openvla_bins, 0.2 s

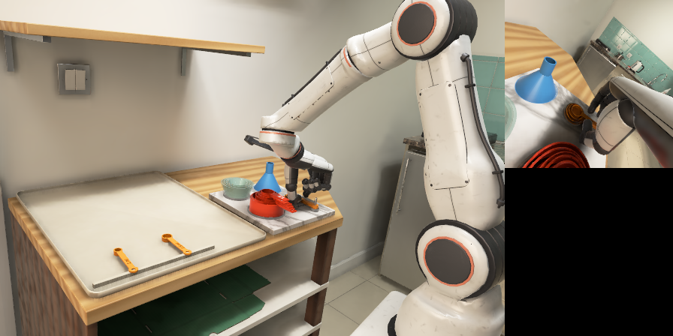R 148 94 1143, 4 90 43, 69 -33 64, 6, tips 24 47 155, 25 87 157, 9 62 102, -14 58 92, -31 57 82. Base. Camera 1328, 9 -95 -30

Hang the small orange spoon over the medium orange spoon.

128 125 127 128 128 128 11 128 128 128 128 128 128 128 128 129 128 128 129 128 128 129 128 128 128
